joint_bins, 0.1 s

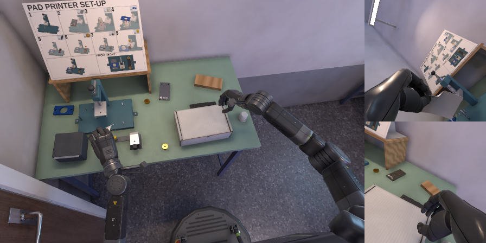R joints 54 24 -54 80 40 -63 46, 600 -76 142, -1 28 -96, 100 5 0, 22, tips 15 29 124, 21 66 125, 4 66 125, -12 66 121, -27 68 109. L joints -5 37 1 107 -47 -27 68, 520 440 205, 77 37 -52, -56 1 -83, 0, tips 15 -43 124, 21 -53 126, 4 -52 125, -12 -49 121, -27 -50 109. Torso joints 355. Base. Camera 125 240 1004, 44 -12 -89, -17 -98 5

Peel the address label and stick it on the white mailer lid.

128 128 128 128 128 128 128 60 128 128 128 128 128 128 128 128 128 128 128 128 128 128 128 133 121 118 134 128 116 117 0 128 128 128 128 128 128 128 128 128 128 128 128 128 128 128 128 128 128 128
